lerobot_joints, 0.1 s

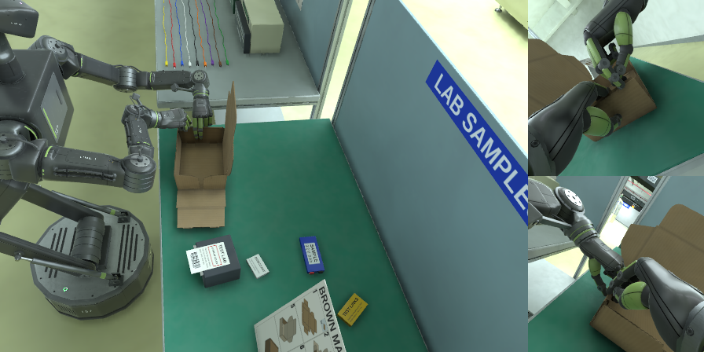R joints 77 5 -101 106 10 -80 103, 464 140 86, 38 24 -89, 88 19 43, 0, tips 16 56 118, 24 49 124, 5 40 119, -10 43 56, -22 42 51. L joints 40 29 -24 66 103 -86 -81, 512 152 34, 1 -50 -87, 0 87 -50, 5, tips 15 -47 121, 23 -69 124, 6 -67 125, -10 -43 55, -22 -41 51. Torso joints 378. Base. Camera 531 -945 1117, 15 62 -77, 99 -12 10
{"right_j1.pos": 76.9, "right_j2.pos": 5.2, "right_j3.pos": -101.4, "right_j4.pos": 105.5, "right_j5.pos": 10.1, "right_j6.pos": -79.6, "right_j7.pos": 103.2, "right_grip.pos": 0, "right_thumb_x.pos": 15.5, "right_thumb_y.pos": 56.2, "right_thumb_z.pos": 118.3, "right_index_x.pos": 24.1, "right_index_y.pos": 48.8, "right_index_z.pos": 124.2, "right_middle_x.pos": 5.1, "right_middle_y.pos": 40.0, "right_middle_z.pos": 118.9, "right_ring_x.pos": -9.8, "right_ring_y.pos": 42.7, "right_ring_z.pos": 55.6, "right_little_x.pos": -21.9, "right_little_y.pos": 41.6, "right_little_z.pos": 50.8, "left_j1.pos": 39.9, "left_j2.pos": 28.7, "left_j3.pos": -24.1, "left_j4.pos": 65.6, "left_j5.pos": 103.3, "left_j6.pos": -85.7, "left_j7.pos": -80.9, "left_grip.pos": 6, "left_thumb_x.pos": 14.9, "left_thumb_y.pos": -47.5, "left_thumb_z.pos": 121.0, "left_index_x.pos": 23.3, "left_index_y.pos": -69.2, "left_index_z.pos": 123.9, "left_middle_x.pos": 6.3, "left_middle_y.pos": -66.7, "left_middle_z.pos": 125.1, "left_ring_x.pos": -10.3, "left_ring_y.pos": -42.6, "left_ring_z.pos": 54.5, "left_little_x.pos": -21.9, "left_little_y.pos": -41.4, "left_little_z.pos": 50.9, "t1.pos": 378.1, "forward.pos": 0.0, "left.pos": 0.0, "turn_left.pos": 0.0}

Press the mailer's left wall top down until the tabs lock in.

{"right_j1.pos": 77.3, "right_j2.pos": 6.0, "right_j3.pos": -100.8, "right_j4.pos": 106.2, "right_j5.pos": 11.3, "right_j6.pos": -79.6, "right_j7.pos": 102.2, "right_grip.pos": 0, "right_thumb_x.pos": 20.5, "right_thumb_y.pos": 81.3, "right_thumb_z.pos": 100.2, "right_index_x.pos": 17.7, "right_index_y.pos": 30.7, "right_index_z.pos": 113.9, "right_middle_x.pos": 3.7, "right_middle_y.pos": 30.8, "right_middle_z.pos": 112.7, "right_ring_x.pos": -10.1, "right_ring_y.pos": 43.7, "right_ring_z.pos": 55.5, "right_little_x.pos": -21.5, "right_little_y.pos": 41.7, "right_little_z.pos": 50.9, "left_j1.pos": 39.4, "left_j2.pos": 28.1, "left_j3.pos": -24.6, "left_j4.pos": 64.6, "left_j5.pos": 102.6, "left_j6.pos": -85.7, "left_j7.pos": -82.3, "left_grip.pos": 0, "left_thumb_x.pos": 17.4, "left_thumb_y.pos": -62.7, "left_thumb_z.pos": 113.9, "left_index_x.pos": 22.0, "left_index_y.pos": -57.2, "left_index_z.pos": 121.9, "left_middle_x.pos": 5.7, "left_middle_y.pos": -54.8, "left_middle_z.pos": 120.1, "left_ring_x.pos": -10.5, "left_ring_y.pos": -42.6, "left_ring_z.pos": 55.6, "left_little_x.pos": -20.9, "left_little_y.pos": -40.5, "left_little_z.pos": 52.0, "t1.pos": 377.6, "forward.pos": 0.0, "left.pos": 0.0, "turn_left.pos": 0.0}
